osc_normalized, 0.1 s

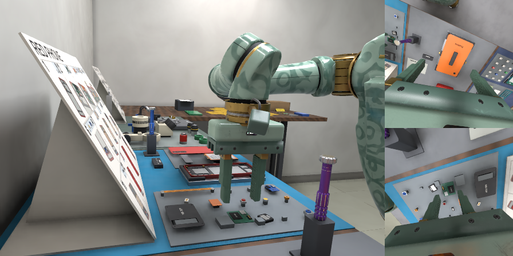R 557 -82 39, 0 0 -100, 98 -20 0, 42. L 535 224 234, 0 0 -100, 0 100 0, 110. Base. Camera 807 268 221, -40 -90 -18, -91 40 5

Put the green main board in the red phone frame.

[0.000, -0.002, -0.043, -0.006, 0.004, 0.007, 0.24, 0.000, 0.000, 0.000, 0.000, 0.000, 0.000, -1.00, 0.000, 0.000, 0.000]
